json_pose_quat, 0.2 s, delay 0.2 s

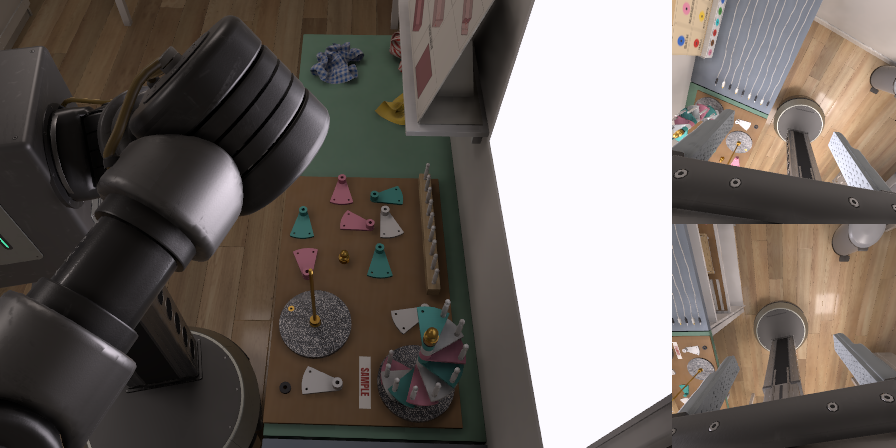R 372 -118 574, 0 0 -100, 0 -100 0, 110. L 539 292 589, 0 0 -100, 0 -100 0, 110. Base. Camera 587 426 1140, -56 10 -82, 18 98 -1
{"right": {"position": [0.372, -0.118, 0.574], "rotation": [0.000, -1.000, 0.000, 0.001], "gripper": 0.110}, "left": {"position": [0.539, 0.292, 0.589], "rotation": [0.000, -1.000, 0.000, 0.002], "gripper": 0.110}, "base": [0.000, 0.000, 0.000]}

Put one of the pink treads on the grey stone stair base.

{"right": {"position": [0.369, -0.117, 0.575], "rotation": [0.000, -1.000, 0.000, 0.000]}, "left": {"position": [0.536, 0.294, 0.591], "rotation": [0.000, -1.000, 0.000, 0.000]}, "base": [0.000, 0.000, 0.204]}
